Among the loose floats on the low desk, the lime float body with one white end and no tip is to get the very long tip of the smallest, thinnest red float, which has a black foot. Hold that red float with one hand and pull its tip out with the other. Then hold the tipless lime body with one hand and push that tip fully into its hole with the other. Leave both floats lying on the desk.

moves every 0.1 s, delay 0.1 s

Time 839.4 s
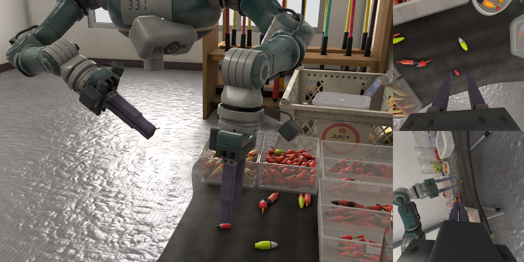C520 R475569423576552461464584541002e396544491 L510593394492599493447490416031e540529447

L506495495495536496500
L506496494496536496500
L506497494496536496500
L506498494496537496500
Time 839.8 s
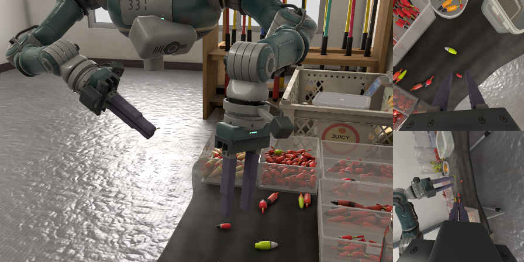C520 R475569423576552461464584541002e396544491 L512591391493599491412490453031e541527447

L507498494495536496500
L507499494495536496500
L507500494496536496500
L507500494496536495500
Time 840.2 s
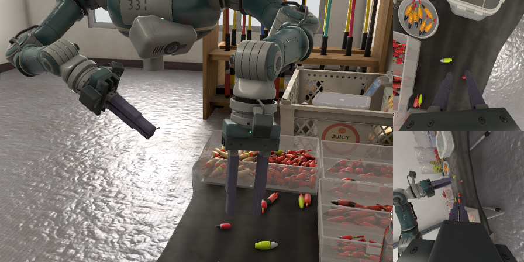C520 R475569423576552461464584541002e396544491 L515591389493599488400493502031e542526447

L506500494496536494500
L507500494496536494500
L507500494496536494500
L507500494496536494500
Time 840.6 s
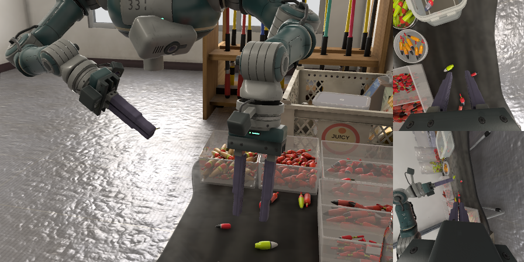C520 R475569423576552461464584541002e396544491 L517591387494599486410501544031e542525446

L507501494496536494500
L507501494496536494500
L507502494496536493500
L507503493496536493500
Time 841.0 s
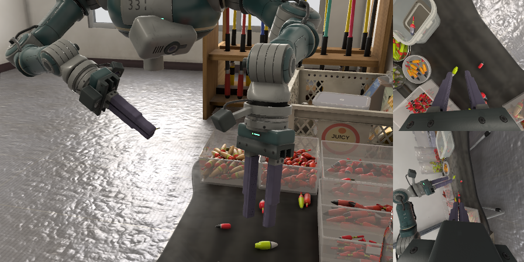C520 R475569423576552461464584541002e396544491 L520591385495598483443511582031e542525446

L506504494496533494500
L506505494497529495500
L505505496498521496500
L503504497499514497500
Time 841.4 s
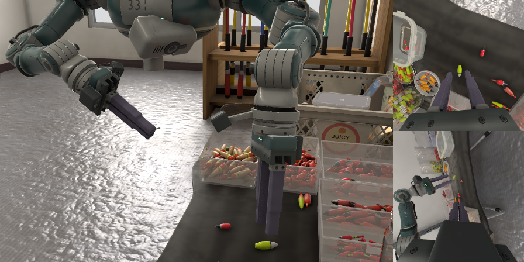C520 R475569423576552461464584541002e396544491 L523593382495598481484518597031e542525446

L501502499499507498500
hold
hold
hold
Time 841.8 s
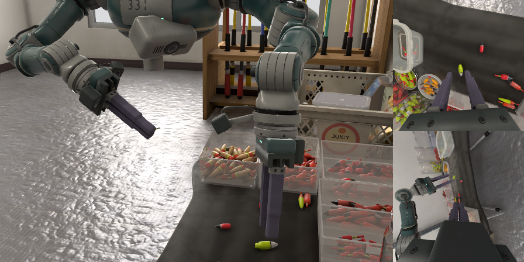C520 R475569423576552461464584541002e396544491 L523593382496598480493519598031e541525446

L500506500500499500497
L500512500500499501500
L500515501
L501514501
L501511500
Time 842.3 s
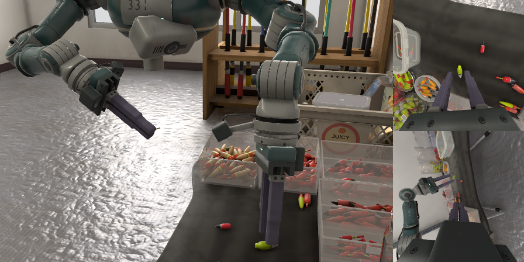C520 R475569423576552461464584541002e396544491 L523597382495598480492519598028e540526446

L500508500
L500505500
hold
L500503500500500500472
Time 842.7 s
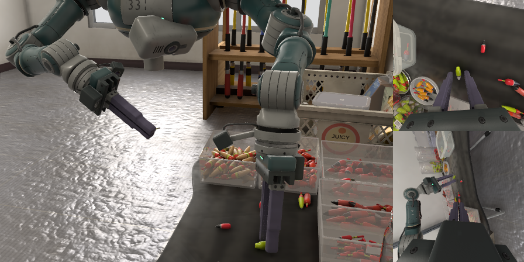C520 R475569423576552461464584541002e396544491 L523600382495598480492519598028e539528446

hold
hold
hold
hold
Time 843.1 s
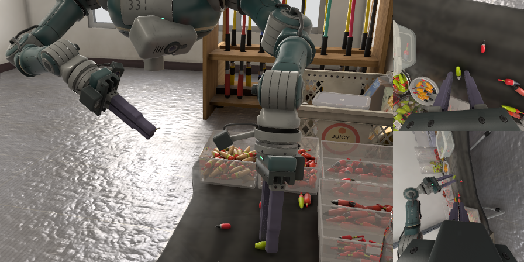C520 R475569423576552461464584541002e396544491 L523600382495598481492518598026e538528446

hold
hold
hold
hold
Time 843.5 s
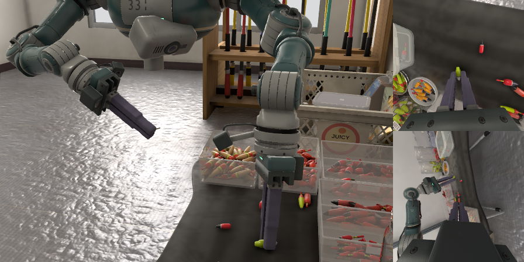C520 R475569423576552461464584541002e396544491 L523600382495598481492519598011e538528446

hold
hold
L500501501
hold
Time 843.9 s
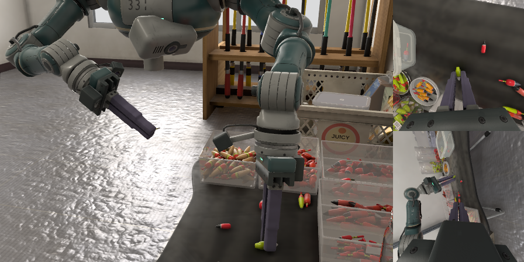C520 R475569423576552461464584541002e396544491 L523601382495598480492519598011e538528446

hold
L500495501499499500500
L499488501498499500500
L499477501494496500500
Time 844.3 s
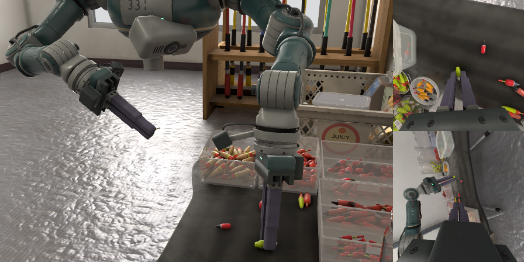C520 R475569423576552461464584541002e396544491 L523599382495598479491521597011e541527447

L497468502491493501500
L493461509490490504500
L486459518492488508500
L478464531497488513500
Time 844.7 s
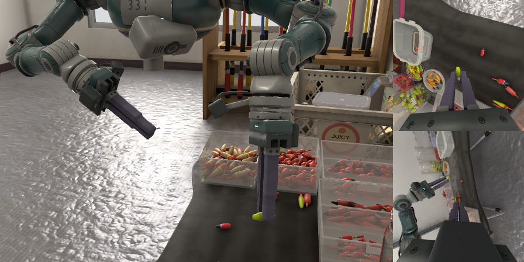C520 R475569423576552461464584541002e396544491 L521586384495594467480531593012e551524450

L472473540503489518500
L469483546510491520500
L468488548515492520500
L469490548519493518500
